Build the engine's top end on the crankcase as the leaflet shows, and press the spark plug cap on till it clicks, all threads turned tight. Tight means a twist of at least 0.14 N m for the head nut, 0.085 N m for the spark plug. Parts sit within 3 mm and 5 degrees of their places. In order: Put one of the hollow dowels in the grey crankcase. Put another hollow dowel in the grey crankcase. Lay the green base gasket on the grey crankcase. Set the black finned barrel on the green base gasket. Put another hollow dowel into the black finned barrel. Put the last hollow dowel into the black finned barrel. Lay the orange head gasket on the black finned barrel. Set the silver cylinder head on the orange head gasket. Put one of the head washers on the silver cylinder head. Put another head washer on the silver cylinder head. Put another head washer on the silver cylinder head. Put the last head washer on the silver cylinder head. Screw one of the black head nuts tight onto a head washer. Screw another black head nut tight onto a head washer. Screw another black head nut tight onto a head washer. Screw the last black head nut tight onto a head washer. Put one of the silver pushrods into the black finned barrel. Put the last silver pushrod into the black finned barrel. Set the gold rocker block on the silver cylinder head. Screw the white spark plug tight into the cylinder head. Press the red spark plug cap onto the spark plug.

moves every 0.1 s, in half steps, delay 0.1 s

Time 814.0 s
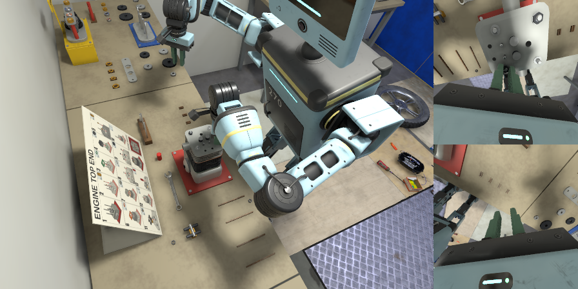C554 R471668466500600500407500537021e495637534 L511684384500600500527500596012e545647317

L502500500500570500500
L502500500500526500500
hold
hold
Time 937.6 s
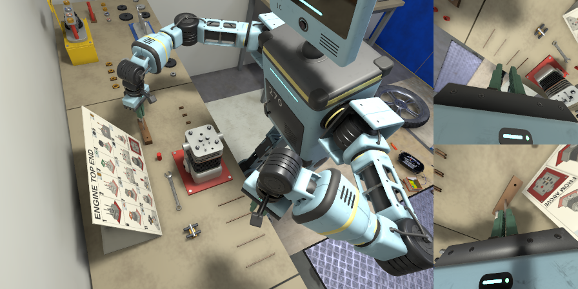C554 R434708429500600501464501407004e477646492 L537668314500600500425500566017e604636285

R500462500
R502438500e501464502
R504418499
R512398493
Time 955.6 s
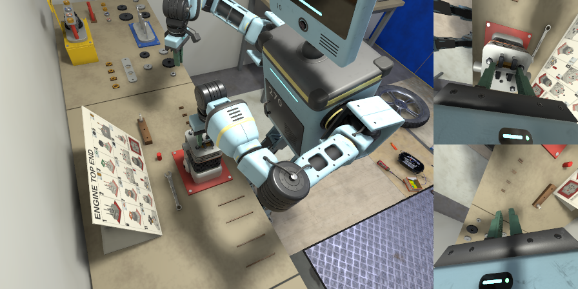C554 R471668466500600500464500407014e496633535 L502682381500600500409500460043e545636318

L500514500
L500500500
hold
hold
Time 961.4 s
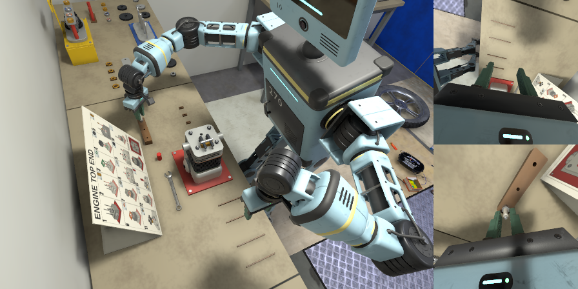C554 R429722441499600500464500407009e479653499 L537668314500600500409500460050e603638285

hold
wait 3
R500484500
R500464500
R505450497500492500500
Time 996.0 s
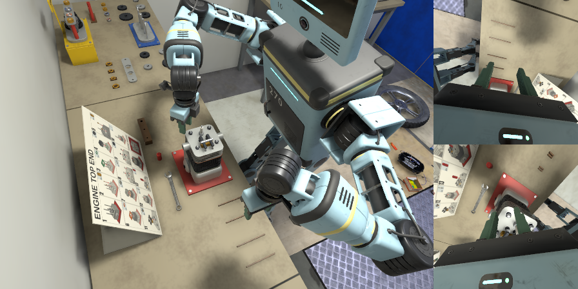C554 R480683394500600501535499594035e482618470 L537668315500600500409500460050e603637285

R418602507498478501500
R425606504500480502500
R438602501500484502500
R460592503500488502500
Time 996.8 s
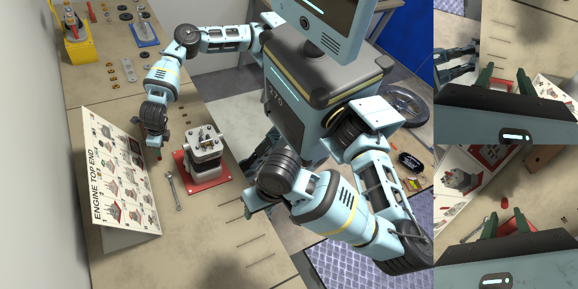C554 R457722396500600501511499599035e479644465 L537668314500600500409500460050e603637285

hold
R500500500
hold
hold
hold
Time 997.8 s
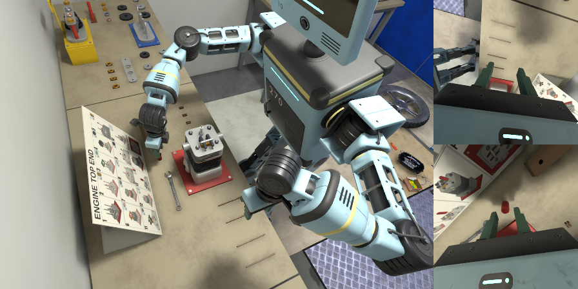C554 R455724396500600500512500599035e479645465 L537668315500600500409500460050e603637285

R500510500500498502500
R500510500
R500510500
R500512500
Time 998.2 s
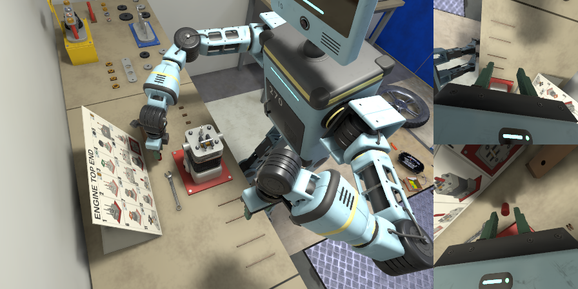C554 R455727396499600500511500599035e479646465 L537668314500600500409500460050e603637285

R498512500
R500510500
R500510500
R500510500
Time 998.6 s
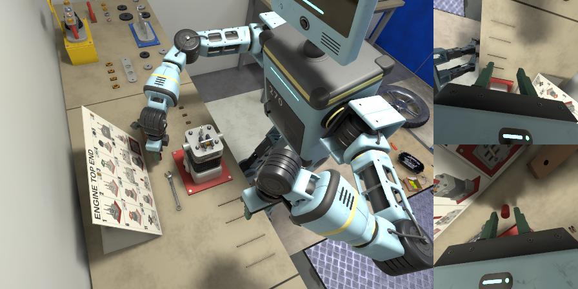C554 R455729396499600500511500599035e479647465 L537668314500600500409500460050e603637285

R500512500
R500510500
R500508500
hold
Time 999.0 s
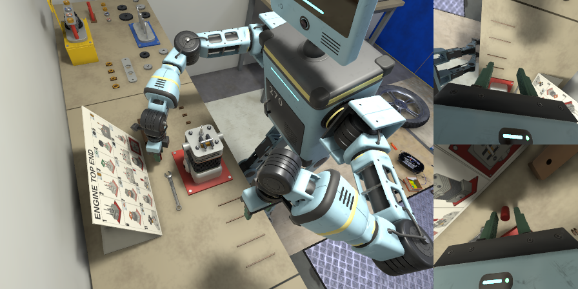C554 R455731396499600500511500599035e480649464 L537668314500600500409500460050e603637285

hold
hold
R500500500500500500465
hold
hold
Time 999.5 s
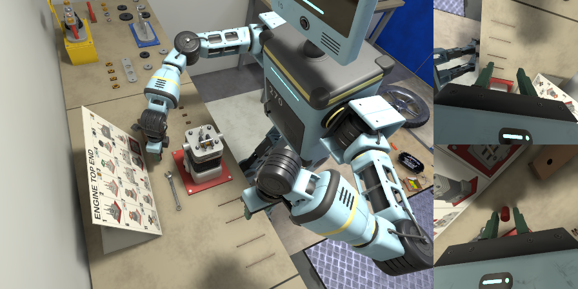C554 R455731396499600500511500599018e480649464 L537668314500600500409500460050e603637285

hold
hold
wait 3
R500482500
R502460500
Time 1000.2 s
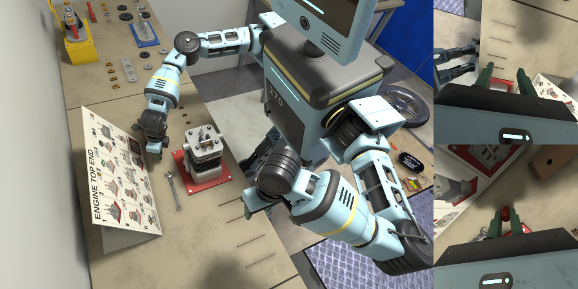C554 R455730396499600500511500599017e480648464 L537668314500600500409500460050e603637285

R504424499
R508396500e498436516
R519378498e502424519
R533374498500500498500e504426515
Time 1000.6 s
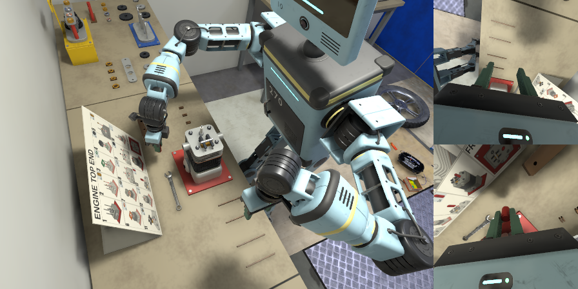C554 R456713396499600499511501599017e479640467 L537668314500600500409500460050e603637285

R550376496
R563382495
R578392494
R588402493
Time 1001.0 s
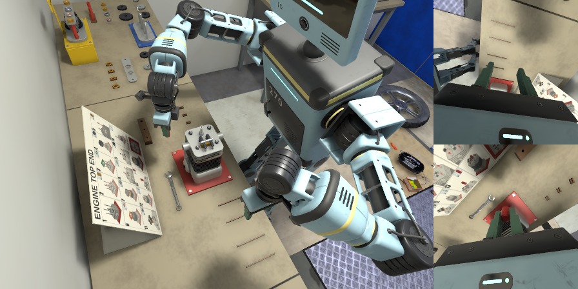C554 R470684395499600499511501599017e481621471 L537668314500600500409500460050e603638285

R596416492
R597428491
R586448492
R570466492503502497500
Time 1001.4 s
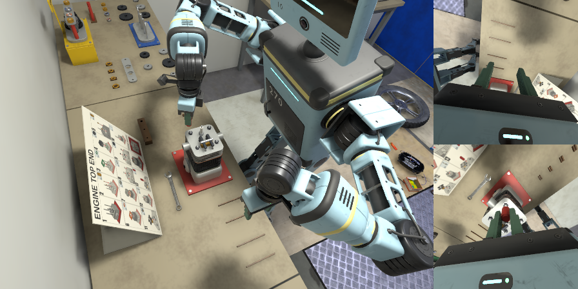C554 R490668393499600499511501599017e485611470 L537668314500600500409500460050e603638285

R547486495
R525502498
R511514498
R504520501
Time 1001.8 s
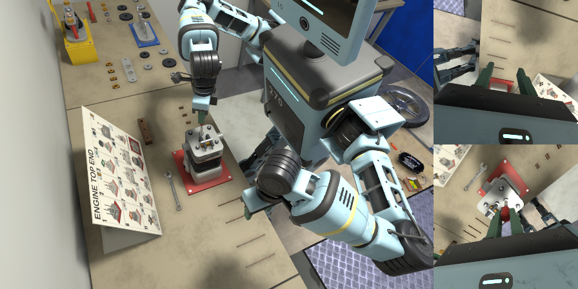C554 R496668392501600500512500599017e486610469 L537668314500600500409500460050e603638285

R500516500
hold
hold
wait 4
R500504500
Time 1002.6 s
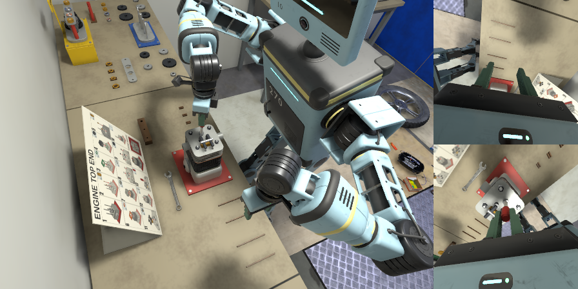C554 R496670392501600500512500599017e486611468 L537668314500600500409500460050e603638285

R500508500
R500510500
R500512500e500500500
R500512500e500500500
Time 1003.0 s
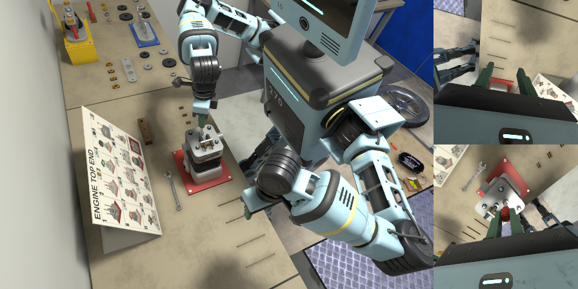C554 R496671392501600500512500599017e486611468 L537668314500600500409500460050e603637285

R500510500e500500500
R500512500
R500514500
R500514498
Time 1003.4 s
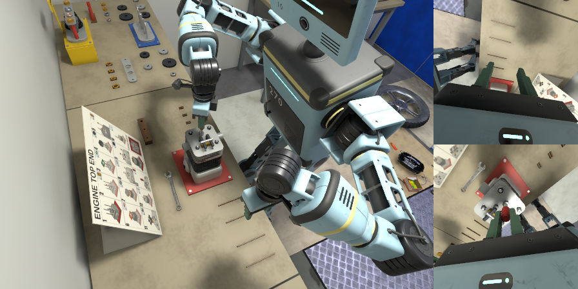C554 R496673392500600500512500599017e486611468 L537668315500600500409500460050e603638285

R500512498
R502512500
R502512500
R500512498
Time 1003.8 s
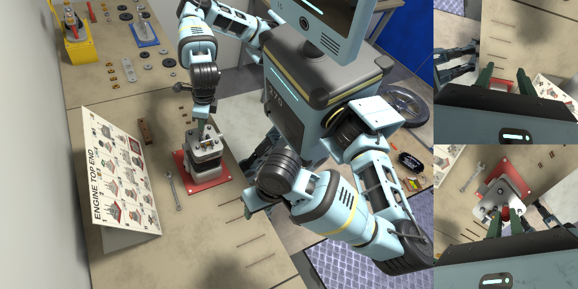C554 R496676393500600500512500599017e485613468 L537668315500600500409500460050e603638285

R500512498
R500512498
R500516498
R500520498
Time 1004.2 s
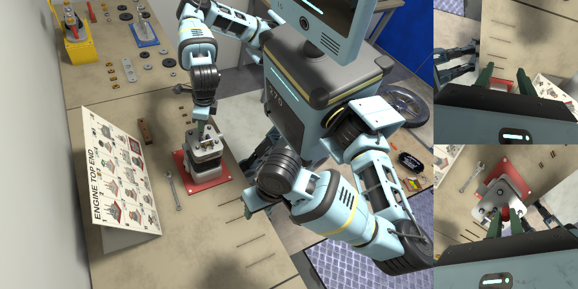C554 R496678393500600500512500599017e485613468 L537668315500600500409500460050e603637285

R500500498
hold
hold
hold
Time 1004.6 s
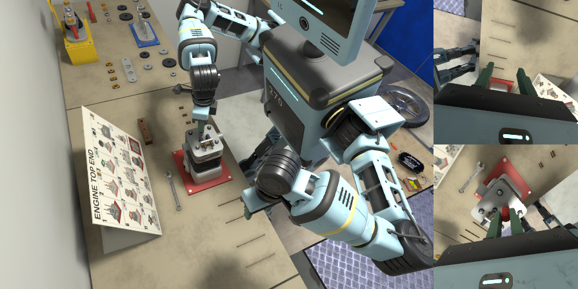C554 R496678393501600500512500599017e485613468 L537668314500600500409500460050e603638285

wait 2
R500496498
R500494498
R500490498
R500500500
R500500498
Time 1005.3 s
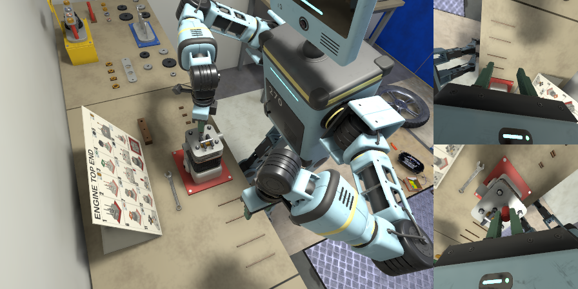C554 R496678393501600500512500599017e485613468 L536668314500600500409500460050e603638285

hold
hold
hold
hold
R500500498500500500512
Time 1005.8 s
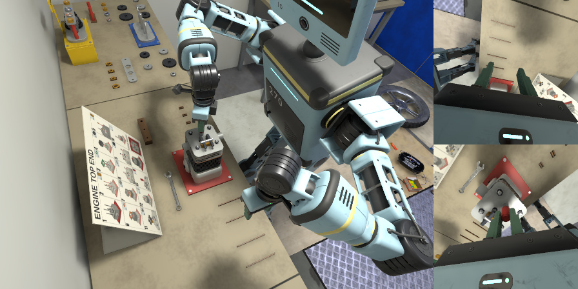C554 R496678393501600500512500599017e485614468 L537668315500600500409500460050e603638285

hold
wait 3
R500500500
hold
hold
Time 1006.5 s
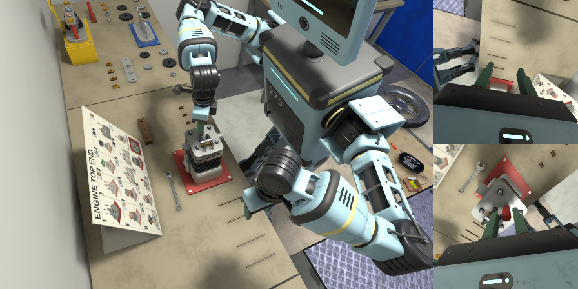C554 R496678392501600500512500599029e485613468 L537668314500600500409500460050e603638285

R500482500
R502464500
R501456502
R499460506
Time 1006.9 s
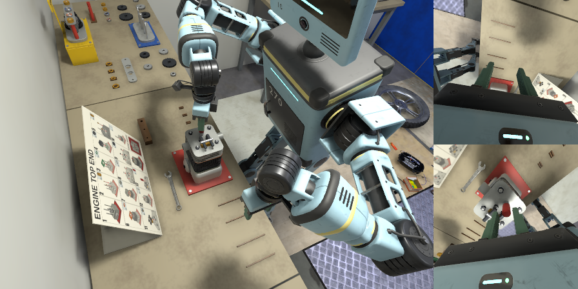C554 R496673392501600500512500599029e485612468 L537668314500600500409500460050e603638285

R490470526
R481484555
R468492591498500501500
R459496618
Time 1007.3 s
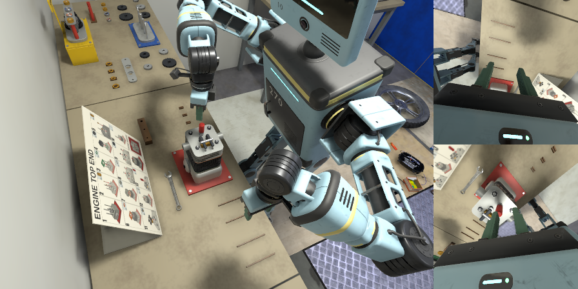C554 R494667400500600500512500599029e485610475 L537668314500600500409500460050e603638285

R454498629
R454500629e515516627
R456502629
R456502629
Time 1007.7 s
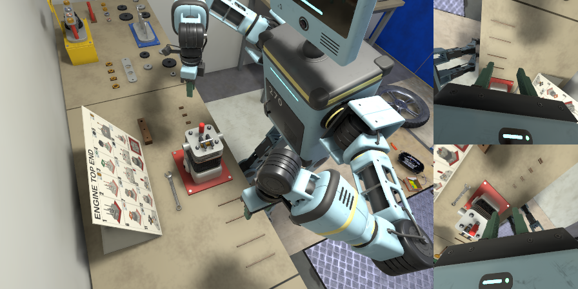C554 R483667431500600499512501599029e487614509 L537668314500600500409500460050e603638285

R454502629
R456502623
R465502603e540530580
R472502580e535522560
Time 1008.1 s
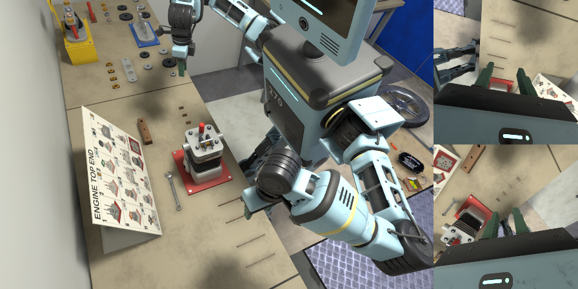C554 R474668457500600499512501599029e495622531 L537668315500600500409500460050e603638285

R481502555e524514537
R485502536
R491500518
hold
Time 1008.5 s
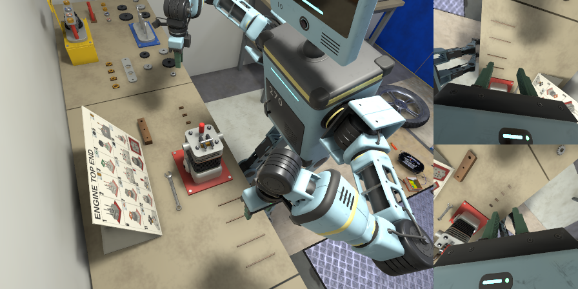C554 R471668466500600499512501599029e499625537 L537668315500600500409500460050e603638285

hold
hold
hold
hold
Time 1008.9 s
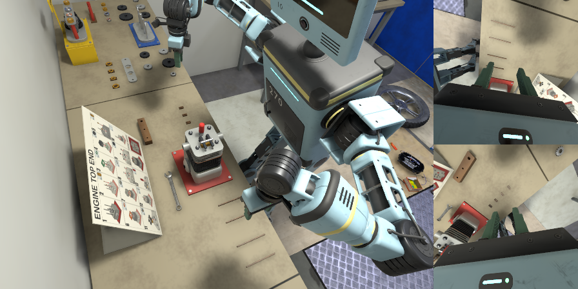C554 R471668466500600500512500599029e499625537 L537668314500600500409500460050e603638285

hold
hold
hold
hold
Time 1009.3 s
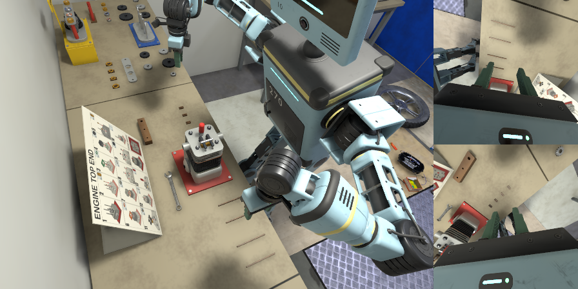C554 R471668466500600500512500599029e499625537 L537668314500600500409500460050e603638285

hold
hold
hold
hold
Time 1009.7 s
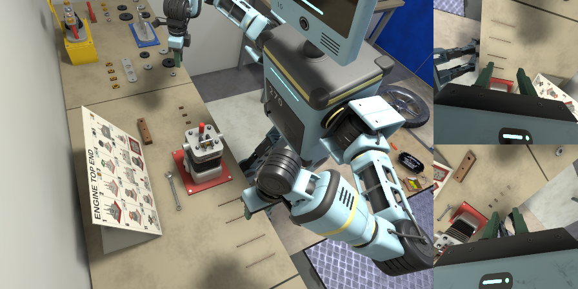C554 R471668466500600500512500599029e499625537 L537668314500600500409500460050e603638285

done
